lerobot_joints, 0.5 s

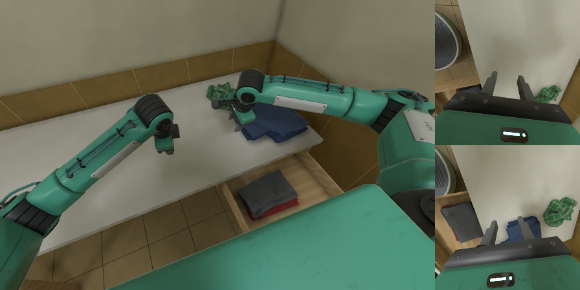R joints 65 55 -73 113 62 -81 -38, 587 -262 1023, 29 3 -96, 95 8 30, 46. L joints 55 14 -63 104 42 -104 151, 568 -10 1023, 29 -5 -96, 94 -16 30, 46. Torso joints 753. Base. Head -20 52. Camera 131 -24 1537, 58 -22 -79, -34 -94 0
{"right_j1.pos": 65.4, "right_j2.pos": 54.8, "right_j3.pos": -73.2, "right_j4.pos": 113.5, "right_j5.pos": 62.0, "right_j6.pos": -81.2, "right_j7.pos": -37.6, "right_grip.pos": 42, "left_j1.pos": 55.3, "left_j2.pos": 14.1, "left_j3.pos": -63.4, "left_j4.pos": 104.1, "left_j5.pos": 42.5, "left_j6.pos": -104.3, "left_j7.pos": 151.1, "left_grip.pos": 42, "t1.pos": 752.6, "forward.pos": 0.0, "left.pos": 0.0, "turn_left.pos": 0.0, "pan.pos": -20.2, "tilt.pos": 51.5}

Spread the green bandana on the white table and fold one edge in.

{"right_j1.pos": 65.4, "right_j2.pos": 54.6, "right_j3.pos": -73.2, "right_j4.pos": 113.1, "right_j5.pos": 62.1, "right_j6.pos": -81.1, "right_j7.pos": -37.8, "right_grip.pos": 42, "left_j1.pos": 55.4, "left_j2.pos": 14.1, "left_j3.pos": -63.4, "left_j4.pos": 103.8, "left_j5.pos": 42.5, "left_j6.pos": -104.1, "left_j7.pos": 150.9, "left_grip.pos": 42, "t1.pos": 752.7, "forward.pos": 26.5, "left.pos": 16.3, "turn_left.pos": 0.1, "pan.pos": -20.1, "tilt.pos": 51.6}
